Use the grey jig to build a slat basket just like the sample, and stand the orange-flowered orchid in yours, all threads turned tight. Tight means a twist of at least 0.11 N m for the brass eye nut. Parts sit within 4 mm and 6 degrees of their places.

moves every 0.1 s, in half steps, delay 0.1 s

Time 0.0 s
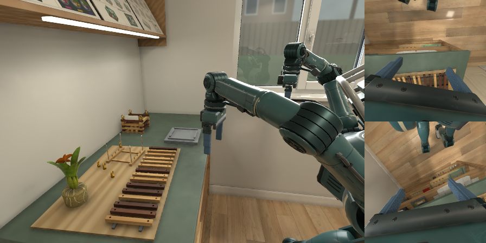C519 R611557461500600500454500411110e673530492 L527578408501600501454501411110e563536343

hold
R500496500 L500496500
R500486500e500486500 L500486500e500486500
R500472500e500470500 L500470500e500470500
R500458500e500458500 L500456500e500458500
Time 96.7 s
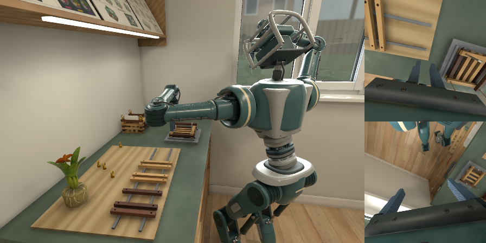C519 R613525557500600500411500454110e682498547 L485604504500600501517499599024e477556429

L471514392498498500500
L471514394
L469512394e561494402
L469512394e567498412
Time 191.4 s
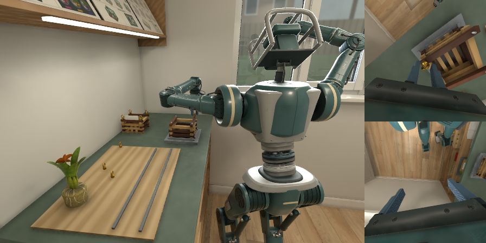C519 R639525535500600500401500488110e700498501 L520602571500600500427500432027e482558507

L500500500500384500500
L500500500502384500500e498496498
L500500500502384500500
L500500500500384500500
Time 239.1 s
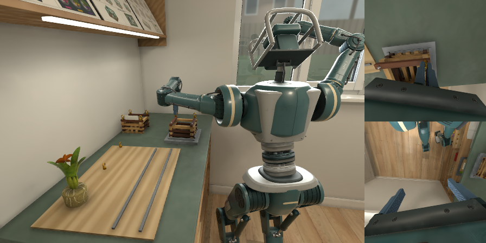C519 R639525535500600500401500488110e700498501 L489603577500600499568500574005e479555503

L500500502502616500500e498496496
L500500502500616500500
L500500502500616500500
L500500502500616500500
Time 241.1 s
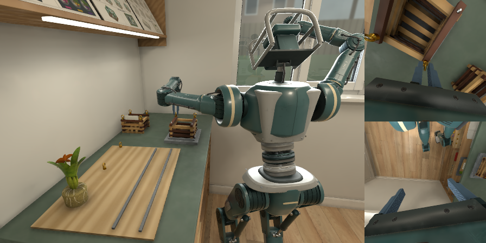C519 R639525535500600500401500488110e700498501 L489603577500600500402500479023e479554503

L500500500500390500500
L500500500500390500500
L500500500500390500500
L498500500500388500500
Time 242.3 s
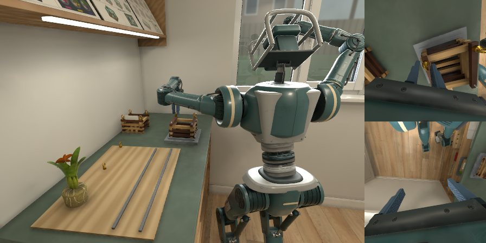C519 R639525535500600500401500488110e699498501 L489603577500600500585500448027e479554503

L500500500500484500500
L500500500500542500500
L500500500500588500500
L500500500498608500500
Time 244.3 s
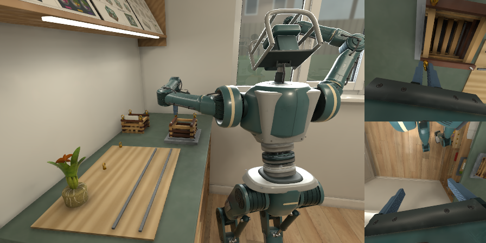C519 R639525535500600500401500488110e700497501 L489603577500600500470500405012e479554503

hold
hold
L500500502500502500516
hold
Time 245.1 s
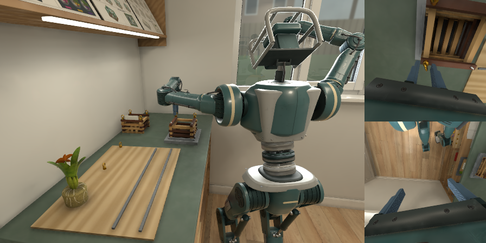C519 R639525535500600500401500488110e700497501 L489603577500600500469500405028e479554503

L498460496500498500500
L484448478500490500500
L466448452500480500500
L450466430500470500500
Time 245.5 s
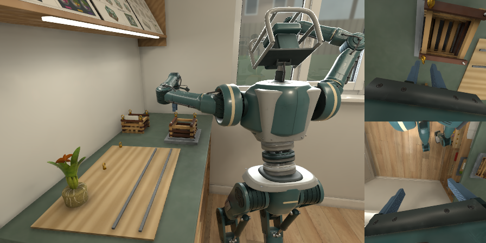C519 R639525535500600500401500488110e700497501 L485593572500600500476500403028e477551499

L439488418500464500500
L435500412500462500500
L435504412500462500500
L437506412498462498500
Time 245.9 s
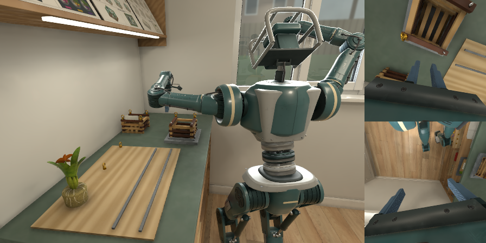C519 R639525535500600500401500488110e700497501 L472592554499600501502501400028e469552481

L437510412498462498500
L435514412500462500500
L435516414500462500500
L437520414500462500500
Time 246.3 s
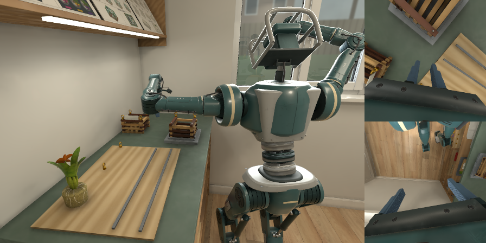C519 R639525535500600500401500488110e700497501 L459594536500600500530500405028e466554463

L437524414500464500500
L437524414500464500500e506512428
L437524414498462500500e506514434
L437522414498462500500e508512438
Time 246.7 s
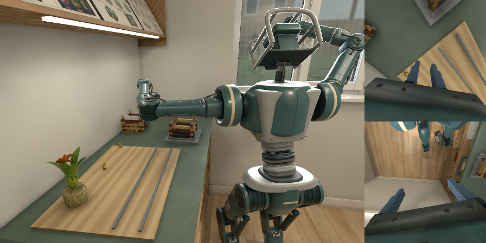C519 R639525535500600500401500488110e699498501 L446599518500600500555500416028e467556447

Re498498500 L437522414500464500500e512508442
L437524414500464500500
L437524414500462500500
L437524414500462500500
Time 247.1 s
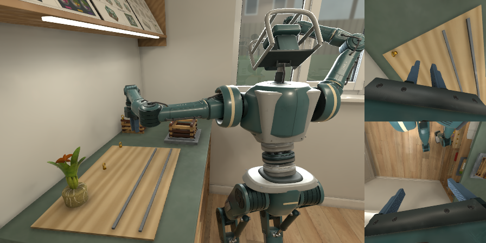C519 R639525535500600500401500488110e699498501 L432604500500600500575500434028e470558435

L437524414500464500500
L437522416500464500500e512506474
L437522414498462500500e508506480
L437524416500462500500e506504486
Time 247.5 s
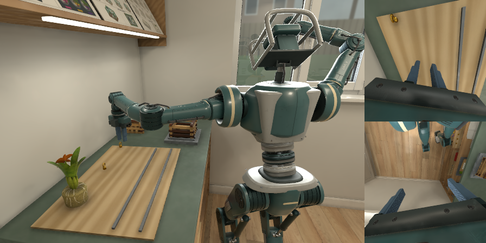C519 R639525535500600500401500488110e700498501 L419608482501600500590500457028e472558429

L437526414500464502500e504504490
L439528418500466502500e500504498
L444534426500468500500e498504508
L464540450498478500500
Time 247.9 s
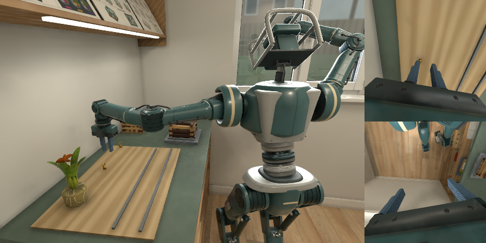C519 R639525535500600500401500488110e700498501 L406615465500600500598500481028e472559429

L482540476498488502500
L494526494
hold
hold
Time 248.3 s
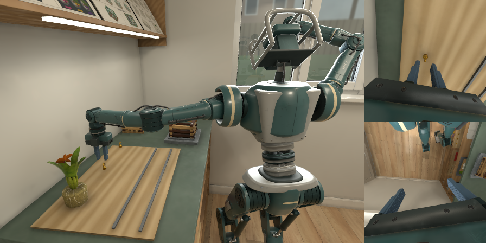C519 R639525535500600500401500488110e700497501 L404620461500600500599500486028e472560429

hold
L500512502500500500494
L500524504
L500536504
L502542502500498498500
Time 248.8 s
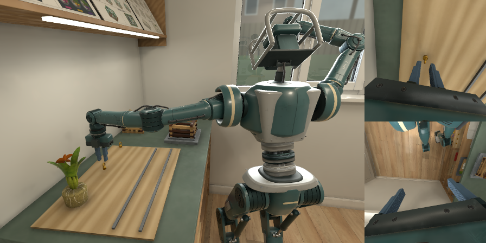C519 R639525535500600500401500488110e700497501 L404623462500600500599500486022e472560430

L502540502
L500530502502500500478
hold
L500504498
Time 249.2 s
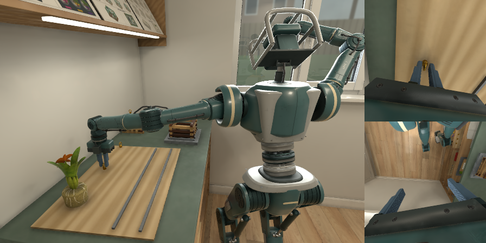C519 R639525535500600500401500488110e700497501 L404631462500600500599500487009e471561432

hold
L500500500
L500482500
L502458502500498500500e504500490
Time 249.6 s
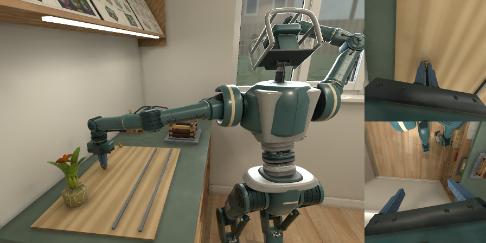C519 R639525535500600500401500488110e700497501 L404630462500600500599500487005e471560431

L516432510500490500500e506496480
L534420522500482500500e512492470
L556432538498468500500e516492466
L576454551498456500500e516498468
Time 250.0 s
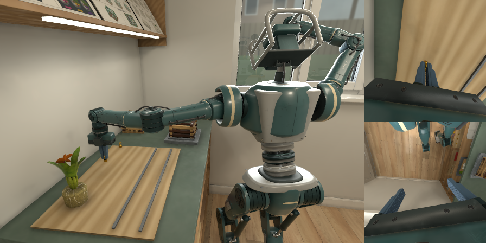C519 R639525535500600500401500488110e700498501 L409616465500600500600500496005e474559425

L588470559500452498500
L590476563500450498500
L590478563500450498500
L592478563500450500500e502502496
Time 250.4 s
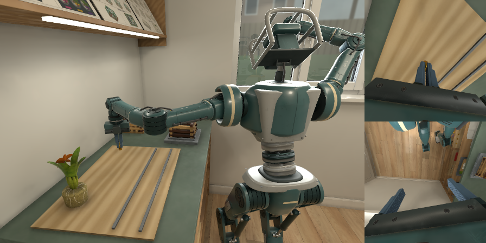C519 R639525535500600500401500488110e700497501 L427610478500600500595500531005e476559421

L592476561502448500500e498506504
L590476563502448498500e494504510
L590476563500450498500e488500522
L590478563500450498500
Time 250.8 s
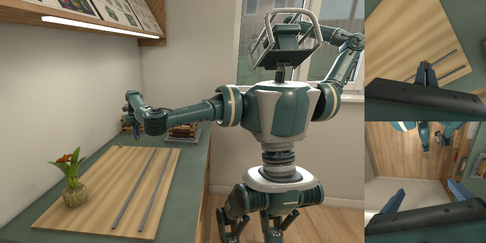C519 R639525535500600500401500488110e700497501 L446605491499600500578500563005e475559423

L590476563500450498500
L590476561500448498500
L590476563500448500500
L590478563500448500500
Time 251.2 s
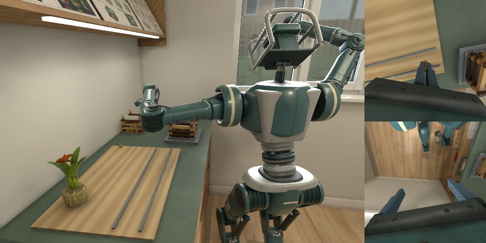C519 R639525535500600500401500488110e700497501 L465600504500600500550500586005e471558432

L590478561500450500500
L588478561502450498500
L588482563502448498500
L590488563502448500500
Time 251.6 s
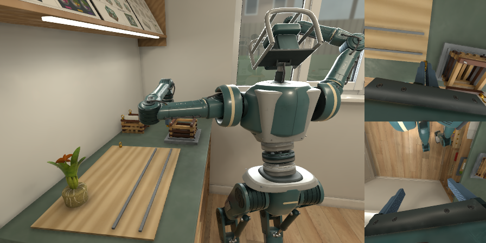C519 R639525535500600500401500488110e700497501 L484595517500600500517500599005e467556448

L592496563500448500500
L592500563500448498500
L590502563500448498500e509488602
L584504559502450500500e517486600
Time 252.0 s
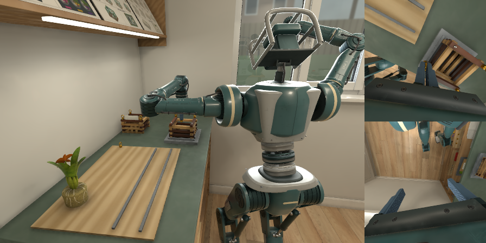C519 R639525535500600500401500488110e700497501 L503595531500600499480501598005e467554470

L570504550502460500500e517490580
L548504534502470500500e516494558
L524502518
L508502506500494498500
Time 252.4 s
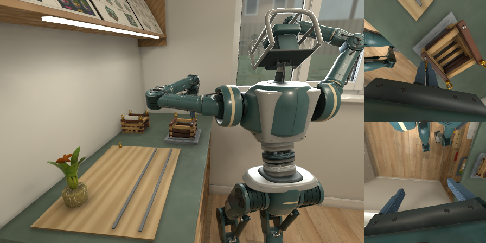C519 R639525535500600500401500488110e700497501 L516595540499600500455500589005e470552483

L500500500
L498500498500500500500
hold
hold
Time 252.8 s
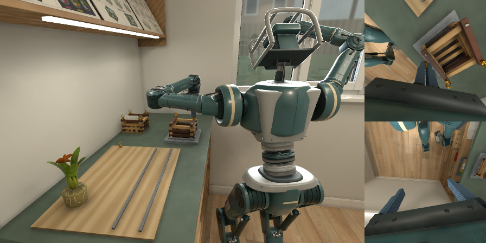C519 R639525535500600500401500488110e700497501 L517596540500600500454500589005e469552483

L492506494500494500500
L484514490500486500500
L484518490500482500500
L490516494500484500500
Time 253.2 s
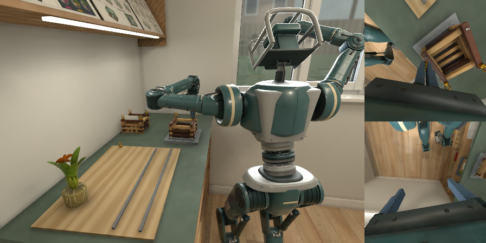C519 R639525535500600500401500488110e700497501 L515597539500600500448500586005e469553480

L496512498500490500500
L500512500
L500512500
L500510500
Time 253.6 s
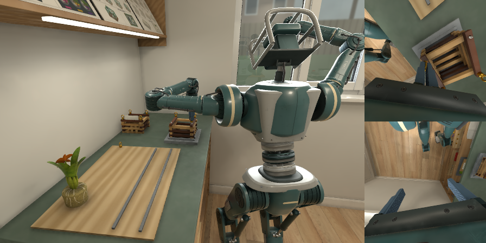C519 R639525535500600500401500488110e700497501 L514600538500600500443500582005e468554479

L500508500
L500510500500508500500
L498506500500546500500
L498502500498588502500
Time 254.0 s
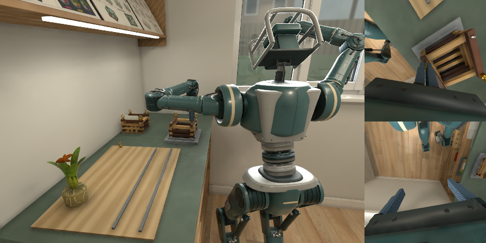C519 R639525535500600500401500488110e700497501 L514602538500600500448500585005e468554479

L498498500500612502500
L498498500500616502500
L498498500500616502500e502496500
L498498502500616502500
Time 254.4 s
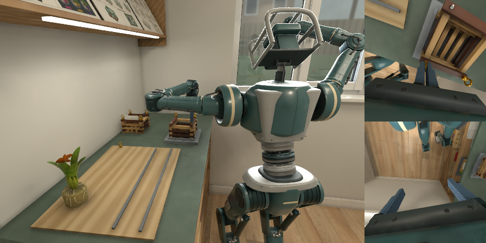C519 R639525535500600500401500488110e700497501 L514602538500600500523500597005e468555479

L498498502500616502500
L498498502500616502500
L498498502500616502500
L500498502500616502500
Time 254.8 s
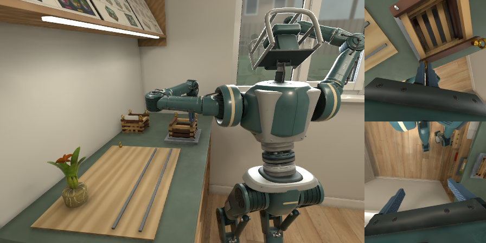C519 R639525535500600500401500488110e700497501 L514602538500600500588500548005e468555479

L500498502500616502500e502496502
L500500502500616502500
L500498502500616500500
L500498500500616500500
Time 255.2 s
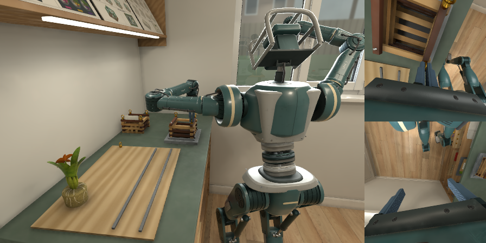C519 R639525535500600500401500488110e700497501 L514602539500600500594500467005e468555479

L502500500500616502500
L502500500500616502500e502498502
L502498500500618502500
L500498498498618502500
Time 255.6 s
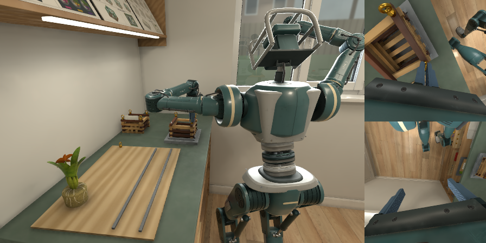C519 R639525535500600500401500488110e700498501 L514602539500600500538500408005e468555479

L500498498498616502500
L500498498500616502500e502496500
L500498498500616502500
L500498498500616502500
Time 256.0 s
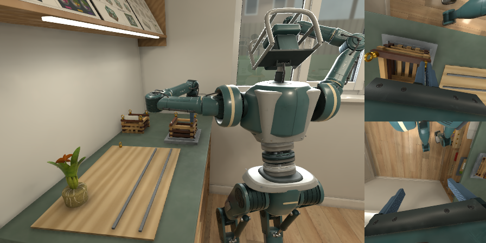C519 R639525535500600500401500488110e700497501 L514602538500600500457500410005e468555479

L500498498500616502500
L498498498500616502500
L498498498498616502500
Re500500498 L498498498498616502500e500494500
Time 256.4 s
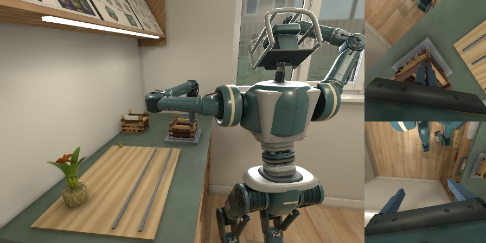C519 R639525535500600500401500488110e700497501 L514602538500600500404500472005e468556479

L498498498498616502500
L498498498498608502500
L498498498498570502500
hold
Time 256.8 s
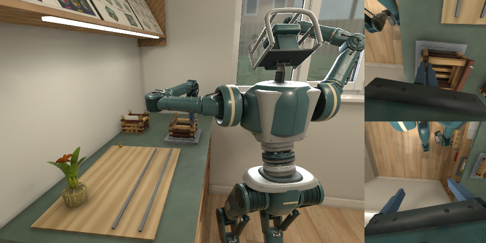C519 R639525535500600500401500488110e700497501 L514602538500600500412500548005e468556479

L498498498500504500500
hold
hold
L498498498498452502522
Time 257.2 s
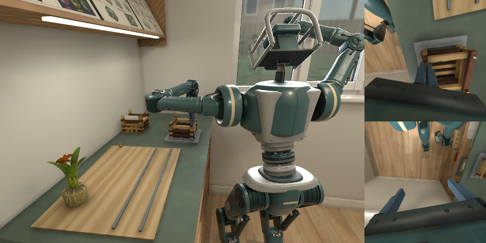C519 R639525535500600500401500488110e700497501 L514602538501600501415500553005e468556479

L500498498500406500500
L500500500500384500500
L500502502500384500500e502494500
L500502502500384500500
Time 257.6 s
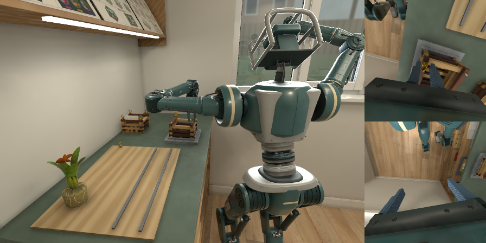C519 R639525535500600500401500488110e700497501 L514602538500600500400500492027e468555479

L502500502502384500500
L502500502502384500500
L500500500502384498500
L500500500500384498500
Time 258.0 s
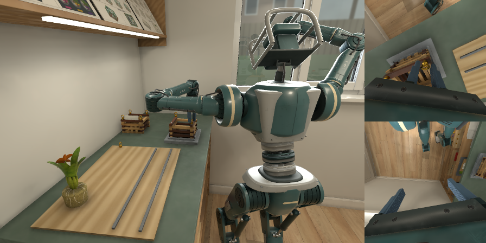C519 R639525535500600500401500488110e700497501 L514602538500600500439500420027e468556479

L500500500500384498500
L500500502500384500500e502494500
L500500500502384500500
L500500500502384500500
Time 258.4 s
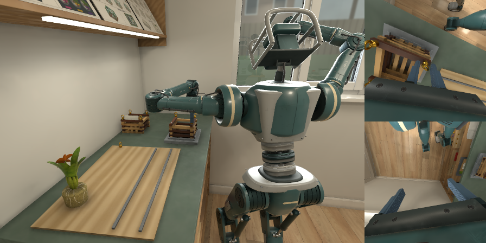C519 R639525535500600500401500488110e700497501 L514602539500600500519500402027e468555479

L500502500500384500500
L500500502500384500500
L500500500502384500500
Re500502500 L500500500502384500500e500494498
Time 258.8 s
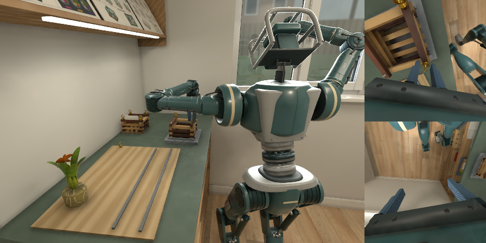C519 R639525535500600500401500488110e700497501 L514602539500600500585500448027e468556479

L500500500500384498500
L500498500500384498500
L500500500500384500500
L500500500502384500500
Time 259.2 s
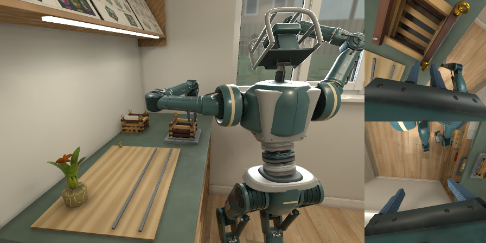C519 R639525535500600500401500488110e700497501 L514602538500600500596500529027e468555479

L500500500502384500500
L500500500500384500500e502492498
L500500500500384500500
L500498500500384500500
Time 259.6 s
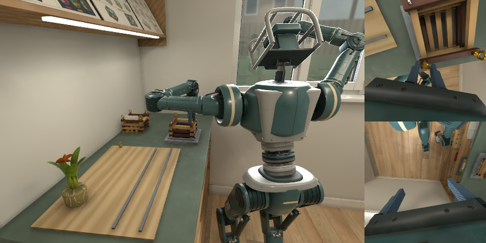C519 R639525535500600500401500488110e700497501 L514602539500600500543500590027e468554479

L500500498500384498500
L500500500502384498500
L500500500502392500480
L500500500500432500500
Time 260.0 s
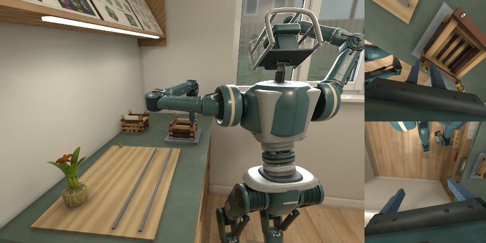C519 R639525535500600500401500488110e700497501 L514602539500600501462500592027e468555479

L502502500498482500500
L500500500498544500500
L500500500500590500500e502496500
L500500500500610500500
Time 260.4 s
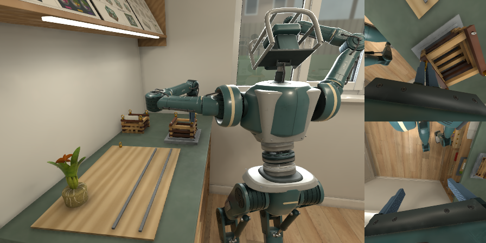C519 R639525535500600500401500488110e700497501 L514602538500600500464500593005e468555479

L500500500500614500500
L500500500500616500500
L500500500500616502500
L500500500500616502500
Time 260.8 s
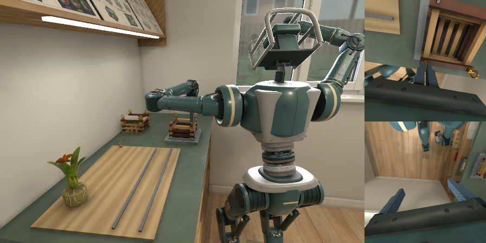C519 R639525535500600500401500488110e700497501 L514602538500600500544500590005e468555479

L500500500500616500500e502496500
L500500500498616500500
L500500500500614500500
L500500500500614500500
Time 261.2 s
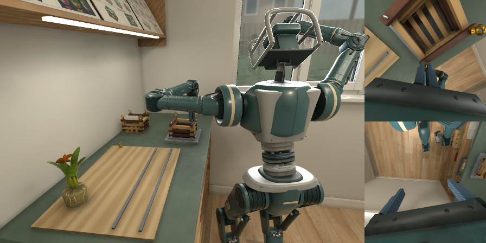C519 R639525535500600500401500488110e700497501 L514602538500600500596500528005e468555479

L500500500500616500500
L500500500498616502500e502496502
L500500500500616502500
L500500500500614500500
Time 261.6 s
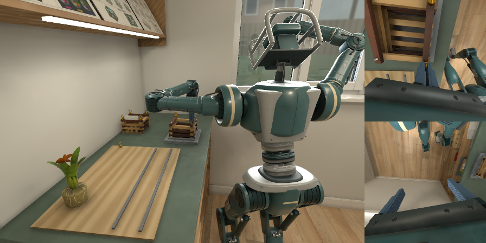C519 R639525535500600500401500488110e700497501 L514602538500600500585500448005e468555479

L500500500500614500500
L500500500498616502500
L500500500498616502500
Re500502500 L500500500498616500500e500496500
